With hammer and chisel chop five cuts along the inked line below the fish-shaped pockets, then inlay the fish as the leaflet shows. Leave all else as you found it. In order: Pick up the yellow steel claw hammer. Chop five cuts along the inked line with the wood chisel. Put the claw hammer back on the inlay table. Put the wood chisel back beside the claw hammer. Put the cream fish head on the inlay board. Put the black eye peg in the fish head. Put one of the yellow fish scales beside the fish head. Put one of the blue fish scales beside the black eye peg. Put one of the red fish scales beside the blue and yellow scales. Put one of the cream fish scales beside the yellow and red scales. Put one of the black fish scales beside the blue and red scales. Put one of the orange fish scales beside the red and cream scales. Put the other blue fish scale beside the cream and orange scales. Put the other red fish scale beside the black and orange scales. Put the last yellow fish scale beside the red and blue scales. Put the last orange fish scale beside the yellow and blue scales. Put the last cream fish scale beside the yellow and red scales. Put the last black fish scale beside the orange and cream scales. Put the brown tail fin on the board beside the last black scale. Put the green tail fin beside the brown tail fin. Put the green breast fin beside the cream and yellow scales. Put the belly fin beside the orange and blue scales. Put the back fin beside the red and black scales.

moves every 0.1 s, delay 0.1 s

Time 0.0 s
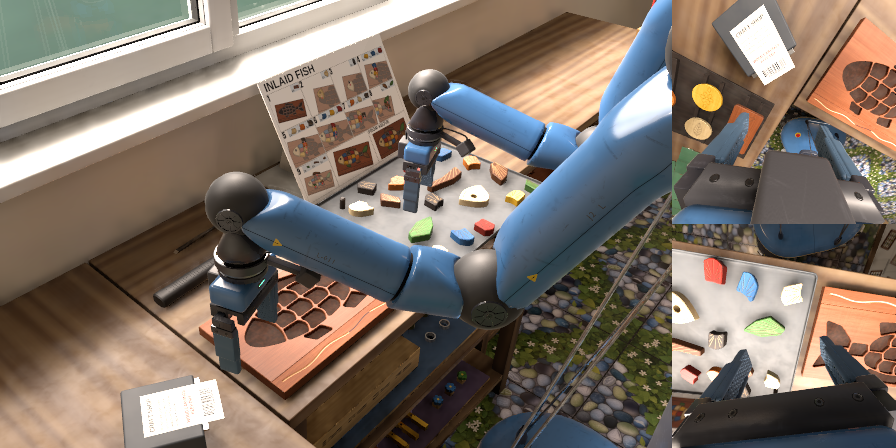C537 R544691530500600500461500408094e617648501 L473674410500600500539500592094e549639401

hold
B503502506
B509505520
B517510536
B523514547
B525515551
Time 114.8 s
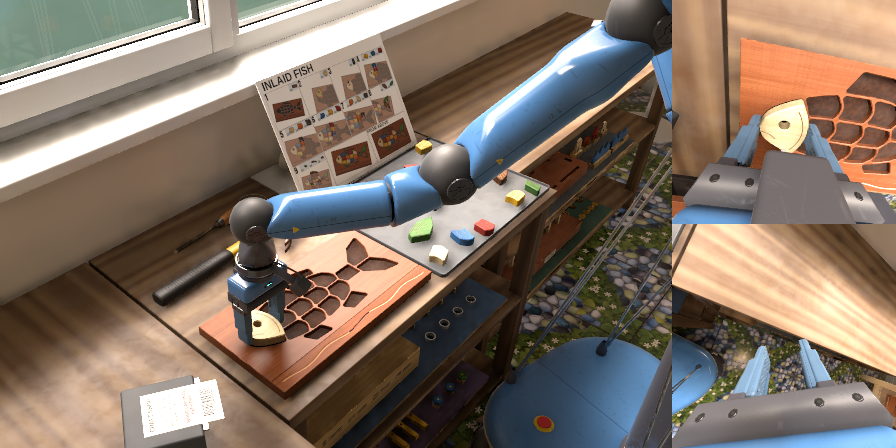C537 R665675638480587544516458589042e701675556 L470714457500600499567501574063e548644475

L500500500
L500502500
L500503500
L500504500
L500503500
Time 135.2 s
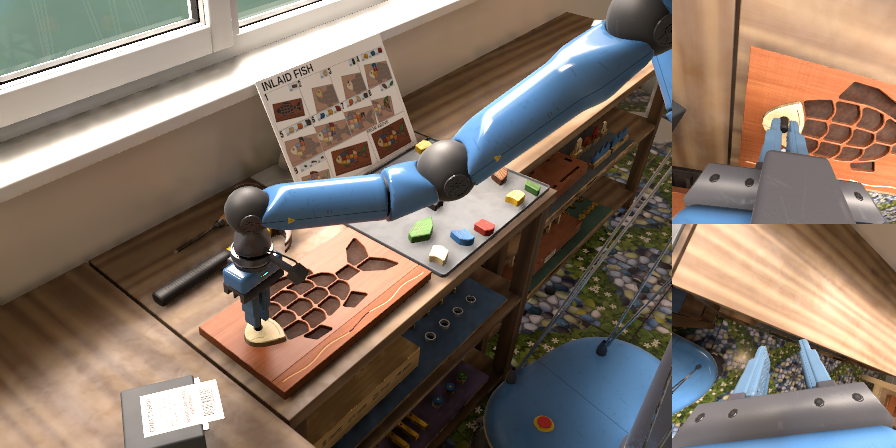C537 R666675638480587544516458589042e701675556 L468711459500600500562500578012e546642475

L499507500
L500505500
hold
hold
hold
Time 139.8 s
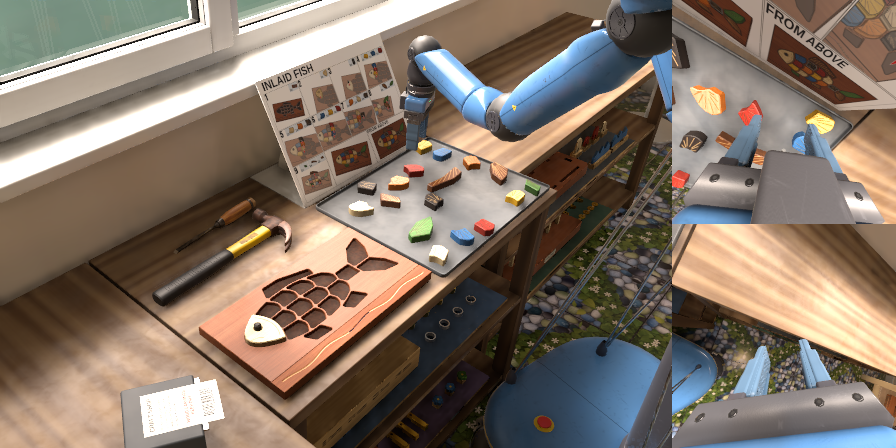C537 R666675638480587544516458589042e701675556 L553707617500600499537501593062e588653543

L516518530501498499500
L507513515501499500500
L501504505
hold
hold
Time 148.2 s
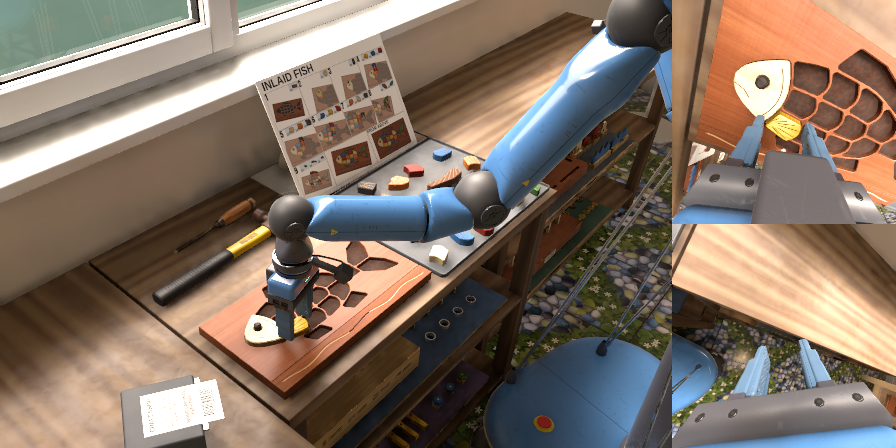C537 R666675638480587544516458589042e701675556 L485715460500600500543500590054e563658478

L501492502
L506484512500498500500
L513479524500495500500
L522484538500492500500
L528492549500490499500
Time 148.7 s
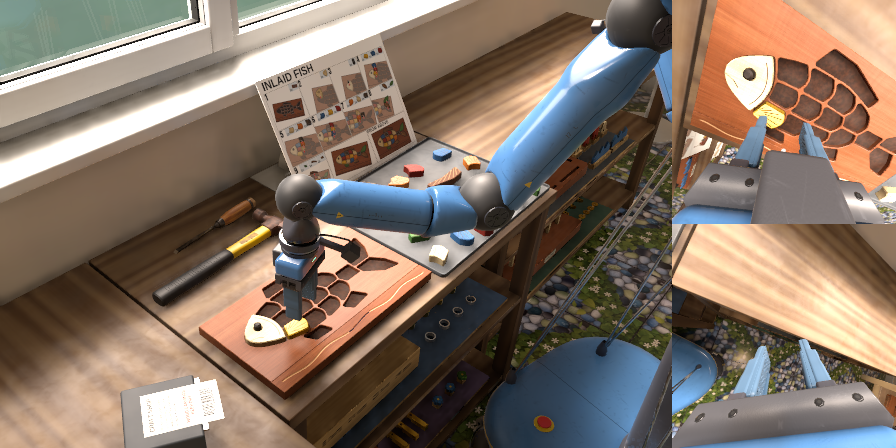C537 R665675638480587544516458589042e701675556 L489708468499600500539501592047e566660480

L530498554500490499500
L530500555501490500500
L531501555501489500500
L531500555500489499500
L531500555500489499500
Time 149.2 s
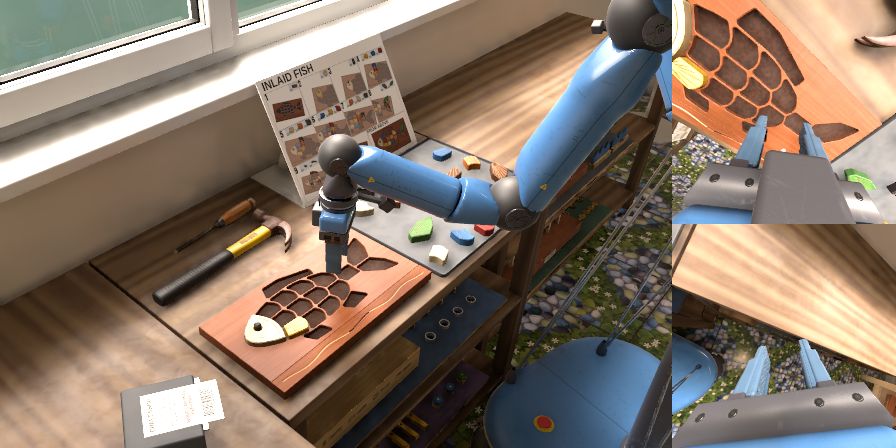C537 R665675638481587544516458589042e701675556 L505706498499600499520501598047e581668491

L531501555501489500500
L531501555501489500500
L531500555501489499500
L530500555501490499500
L530501556501490499500
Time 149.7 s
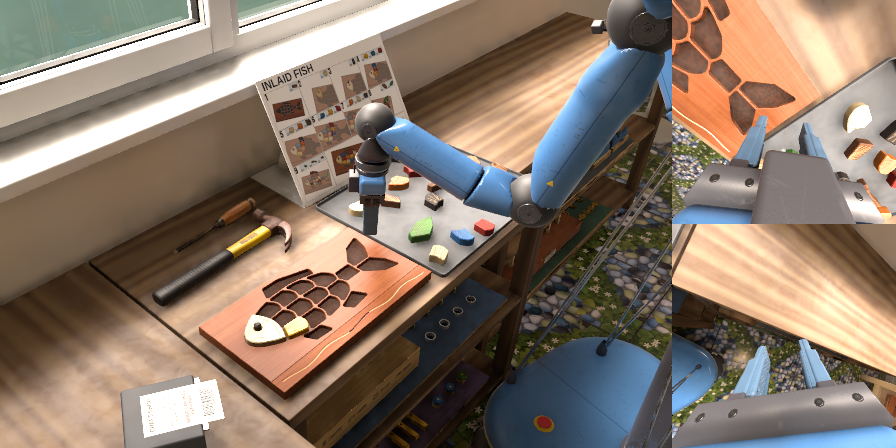C537 R666675638480587544516458589042e701675556 L521706528500600500499500600047e591672498

L530501556500489500500
L530500555500489500500
L531500555501489500500
L531500555501489499500
L530500555501489499500
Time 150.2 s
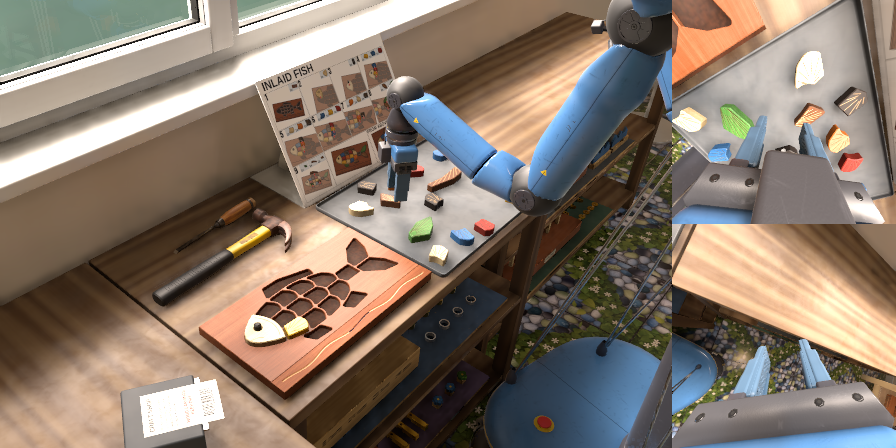C537 R666675638480587544516458589042e701675556 L538707558500600499479501598047e595671507

L530499556501489500500
L531500556501490500500
L530500556501490500500
L530500556501489500500
L531500555501489499500
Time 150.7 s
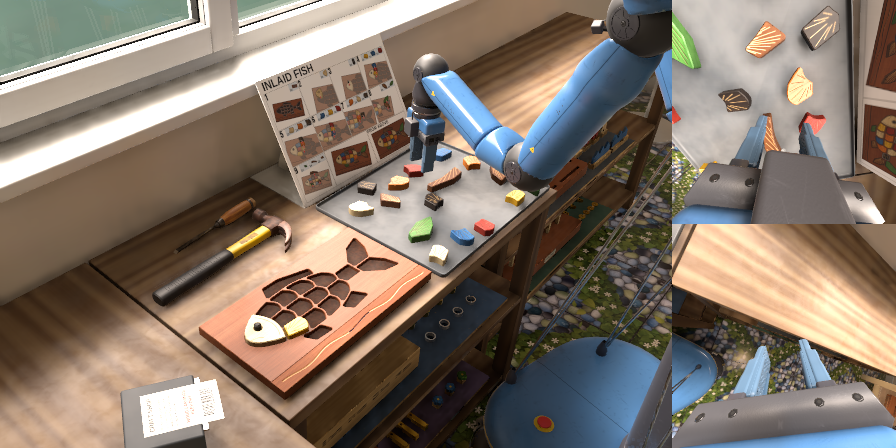C537 R666675638480587544516458589042e701675556 L554707589500600499460500592047e595667521

L530501555501489499500
L529504554501490500500
L524512544500492500500
L518519531501494500500
L509514516501496500500
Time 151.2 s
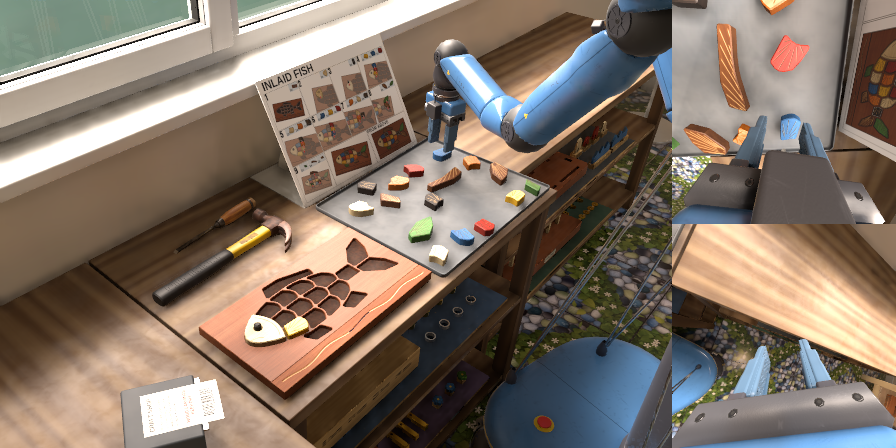C537 R666675638480587544516458589042e701675556 L569711616500600499444501583047e596657540

hold
L500500501501500500500
hold
L500501500
L500506502500502500500
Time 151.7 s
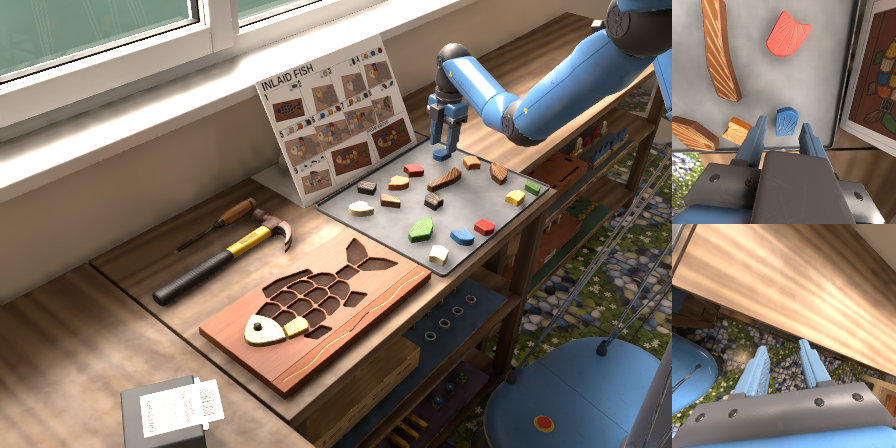C537 R666675638480587544516458589042e701675556 L570713618500600500442500582047e596655543

L499512504500504500500
L499512503501503500500
L500510501
hold
hold
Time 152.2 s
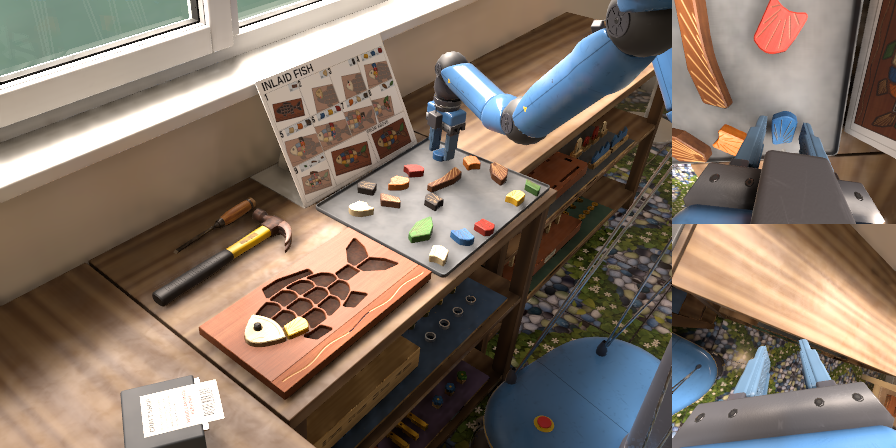C537 R665675638480587544516458589042e701675556 L570719620500600501445500584047e596655544

L500500500
hold
L500500500500500500460
L500499500500500500460
L500499500500500500460
hold
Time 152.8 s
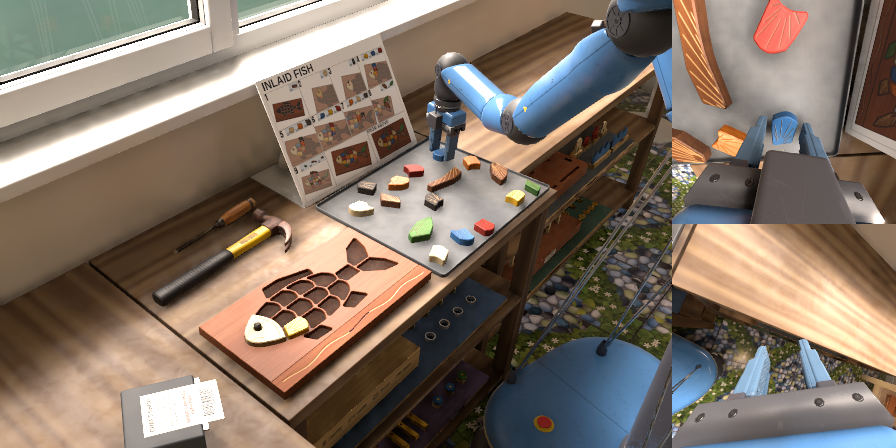C537 R666675638480587544516458589042e701675556 L570719620500600501445499584047e596655544

L500500499500500500460
L500500499500500500467
hold
L500500500
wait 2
L500488500
L499476498500501500500
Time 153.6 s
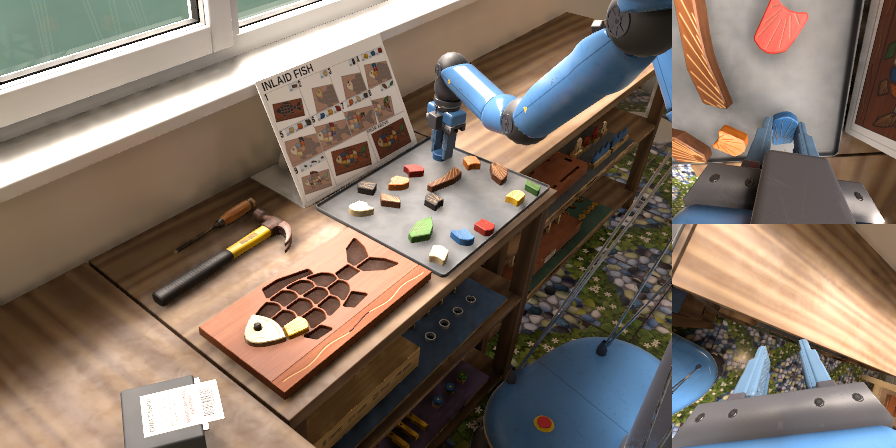C537 R666675638480587544516458589042e701675556 L570719619500600501445499584031e596655544

L493473490500506500500
L485476478499512500500
L476484464499519500500
L468493454500525500500
L465499449500527499500
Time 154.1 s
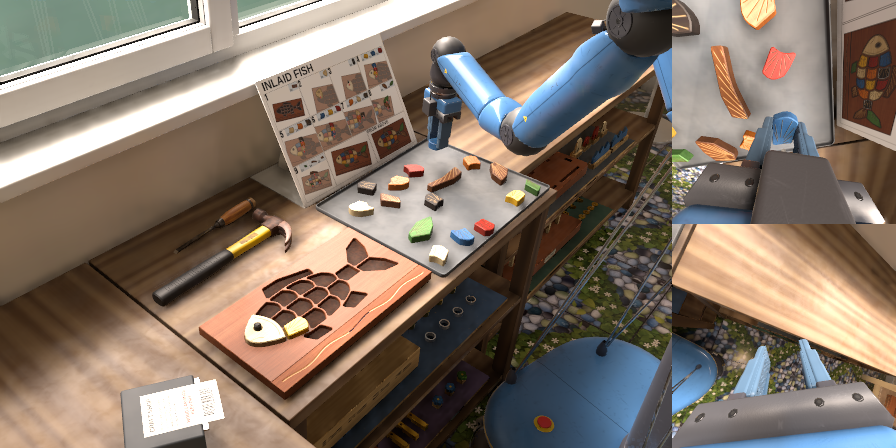C537 R666675638480587544516458589042e701675556 L564706610500600501461499592031e595659537

L465500448499528500500
L465500449499528501500
L466500449499528500500
L466501449499528500500
L465501449499528500500
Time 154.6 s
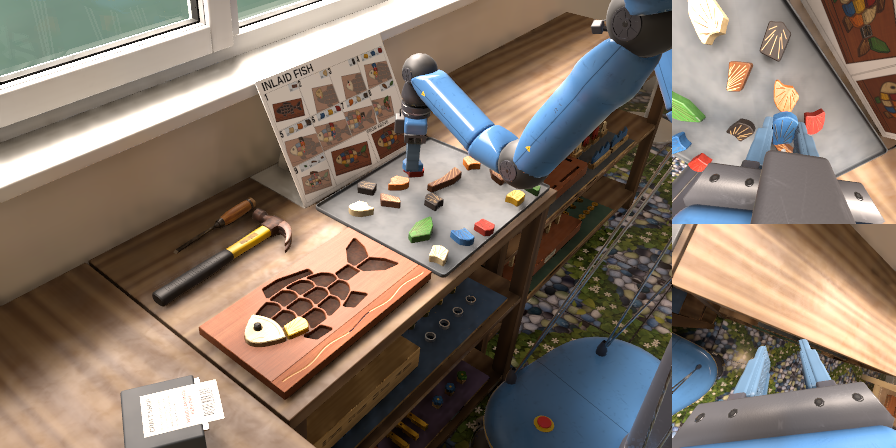C537 R666675638480587544516458589042e701675556 L545706582501600501513499599031e592667520

L465500448499528501500
L465500449500527501500
L465501449499527500500
L465501449499528500500
L464500448499528501500
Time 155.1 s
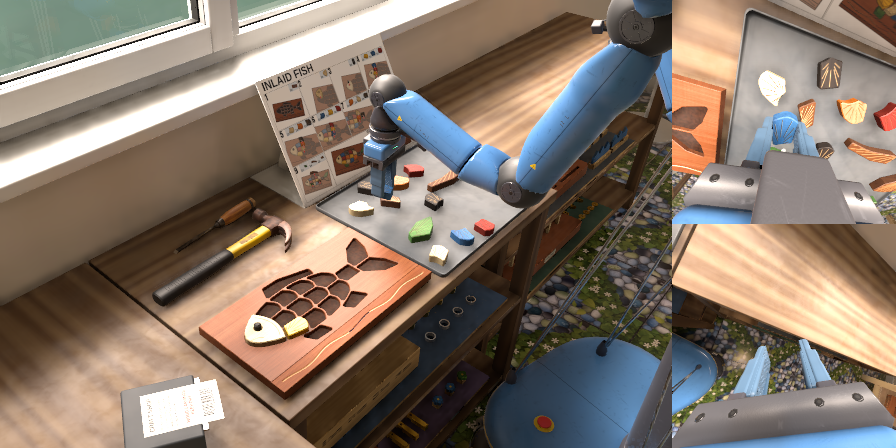C537 R666675638480587544516458589042e701675556 L526706554501600501561499579031e588669509

L465500449500528501500
L465500449500528500500
L465500448499528500500
L464500448499528501500
L464500449499528501500
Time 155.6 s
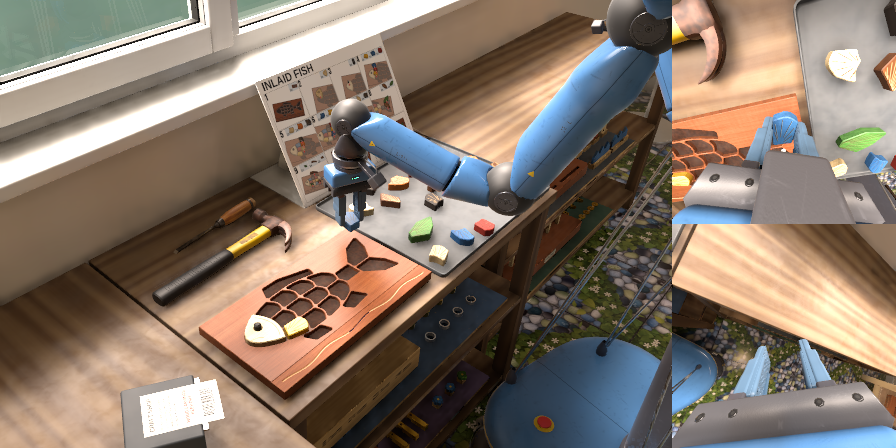C537 R666675638480587544516458589042e701675556 L508706526501600500593499537031e580667501

L465500449499527501500
L465500449500527500500
L465500449500528500500
L465500449500528501500
L465501449500527501500
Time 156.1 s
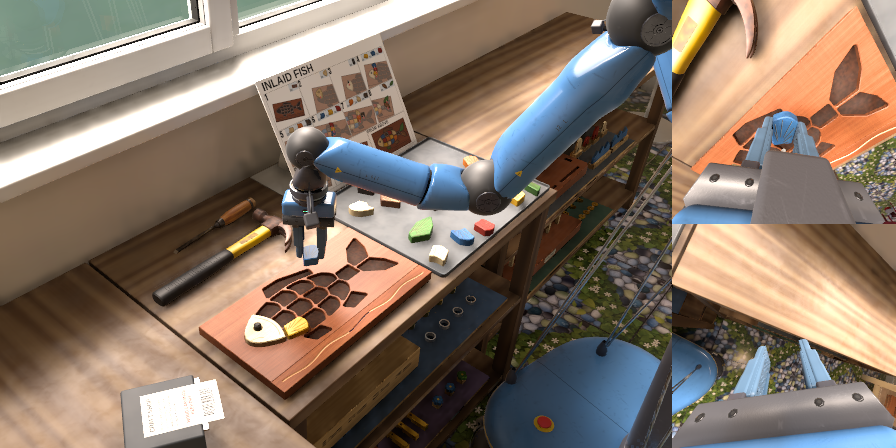C537 R666675638480587544516458589042e701675556 L489706498501600500599499485031e566661492

L466503451499527501500
L471509459499523501500
L479515470500516501500
L489511483500508501500
L497504495499503501500
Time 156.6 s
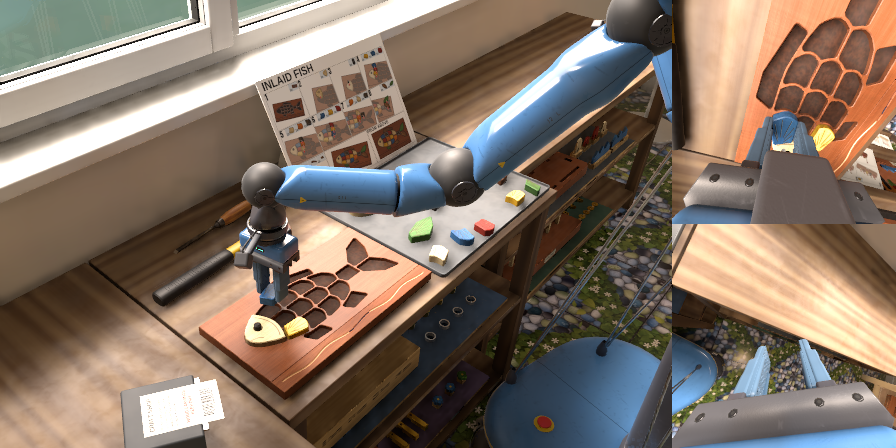C537 R665675638480587544516458589042e701675556 L473710474501600500583499444031e552649483

L500500500
hold
hold
L499504500
L498508500
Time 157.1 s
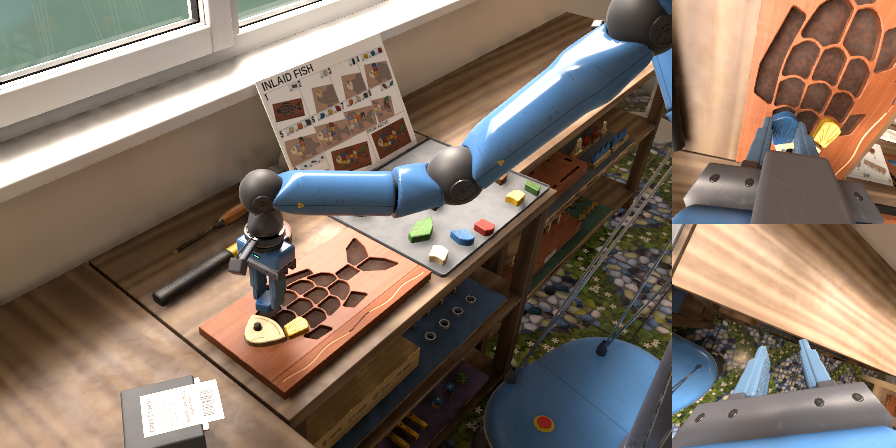C537 R666675638480587544516458589042e701675556 L472711473500600499581499442031e552649482

L499509501
L500508501
L500507500
L500506500
L500507500
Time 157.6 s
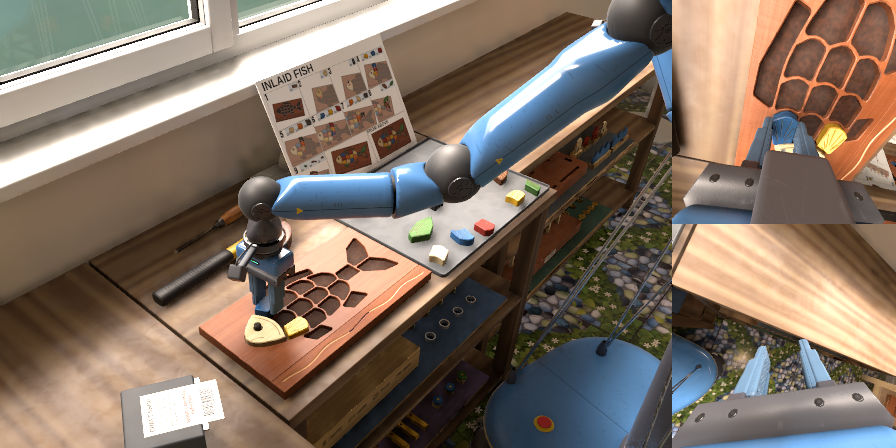C537 R666675638480587544516458589042e701675556 L472715473500600499581500442031e550648482

hold
hold
L500500500
L500500500500499500510
L500500500501499500507
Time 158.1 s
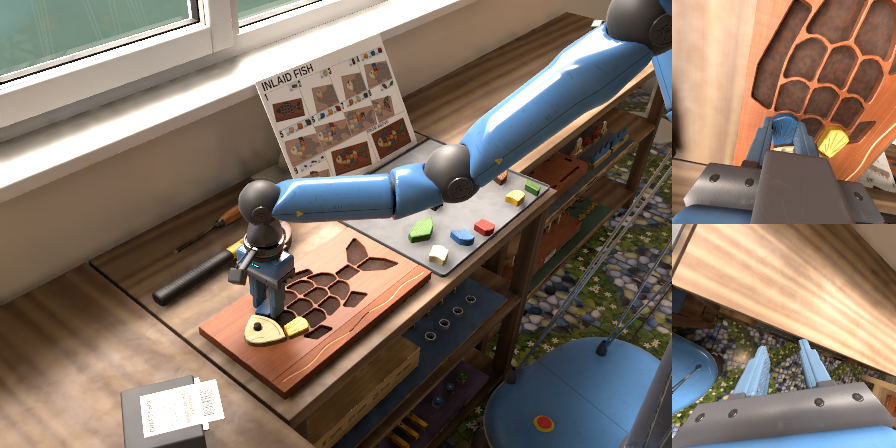C537 R666675638480587544516458589042e701675556 L472717473500600499581499442031e551648482

L500500500501500500500
hold
hold
hold
L500498500
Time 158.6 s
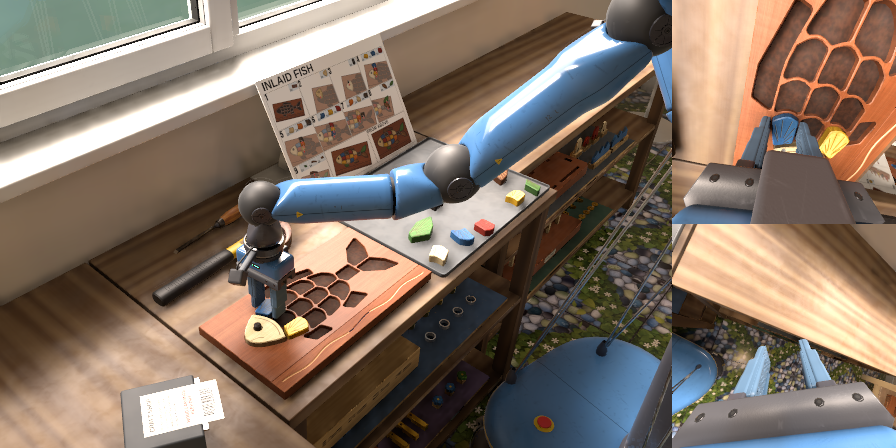C537 R666675638480587544516458589042e701675556 L472717473500600500582499442038e550648482

L500493500
L500488500
L500491500
hold
hold
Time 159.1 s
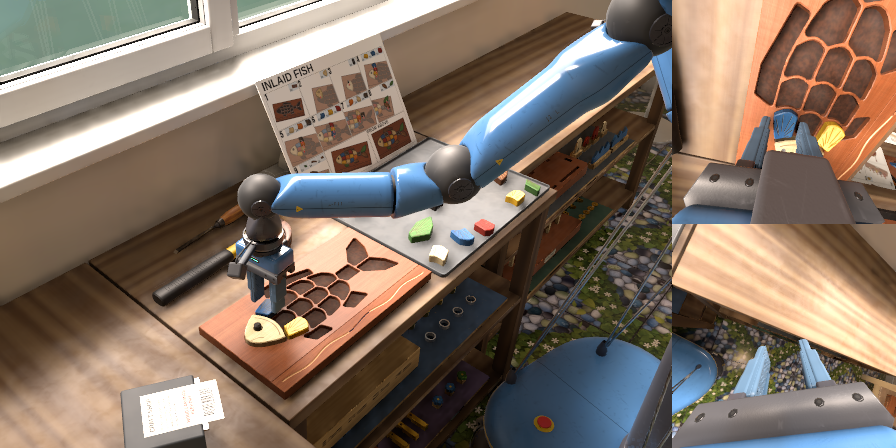C537 R666675638480587544516458589042e701675556 L472713473500600500582500442038e551648482

L510489506500501500515
L522479513
L536483521500502500500
L547492527500503500500
L552498530500503499500
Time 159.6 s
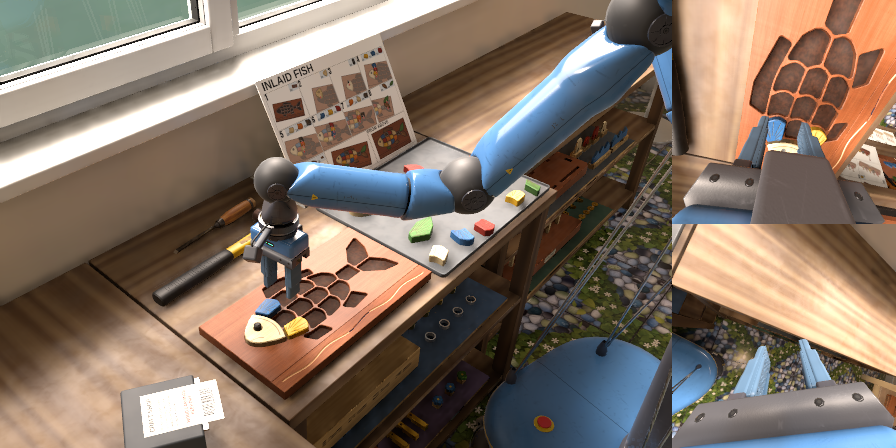C537 R665675638481587544516458589042e701675556 L480707478500600500581500441050e560656485

L553500531500503499500
L552500530500503499500
L552501530500503499500
L552501530501503501500
L552500530501503502500
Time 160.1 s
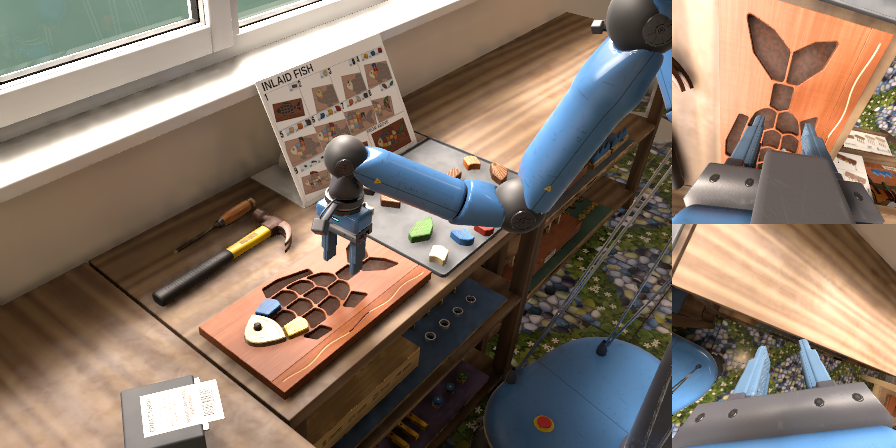C537 R665675638481587544516458589042e701675556 L509706495500600499577500436053e586670491

L552500531501503502500
L552500531501503502500
L552501530501502501500
L552501530501502500500
L552500531501503499500
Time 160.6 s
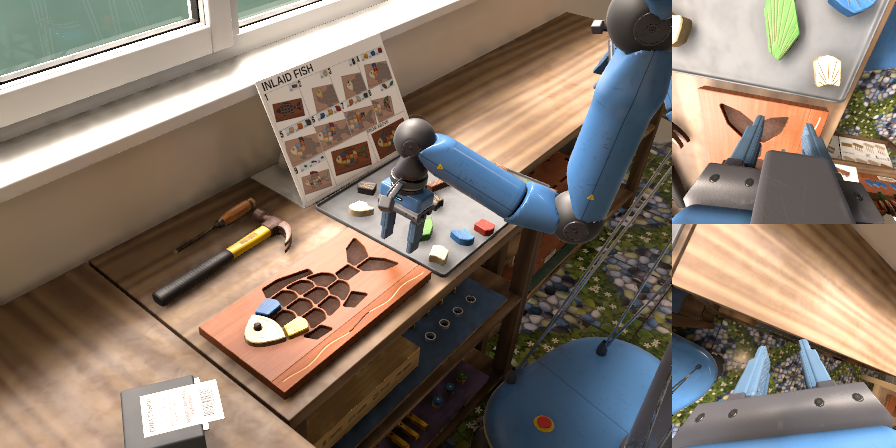C537 R666675638480587544516458589042e701675556 L537706512495600500574504433053e612675490

L552500531502503498500
L553500530501503498500
L553501530501503498500
L552503530500503498500
L550505529499503497500
